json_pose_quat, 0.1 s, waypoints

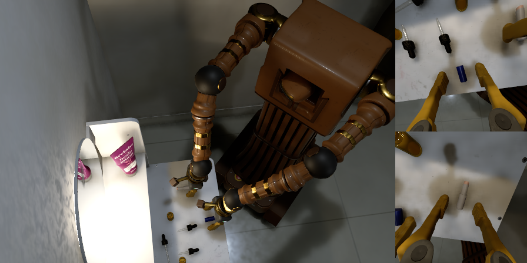R 553 -149 33, 12 -13 -98, -73 -68 0, 52. L 603 -15 33, 26 -23 -94, -66 -75 0, 58. Camera 919 124 1475, -35 -24 -90, -61 80 2
{"right": {"position": [0.553, -0.149, 0.033], "rotation": [0.036, 0.913, -0.398, 0.080], "gripper": 0.052}, "left": {"position": [0.603, -0.015, 0.033], "rotation": [0.061, 0.921, -0.349, 0.164], "gripper": 0.058}}

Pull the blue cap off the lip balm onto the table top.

{"right": {"position": [0.525, -0.121, 0.118], "rotation": [0.035, 0.913, -0.399, 0.080], "gripper": 0.060}, "left": {"position": [0.585, 0.025, 0.119], "rotation": [0.062, 0.922, -0.347, 0.162], "gripper": 0.060}}
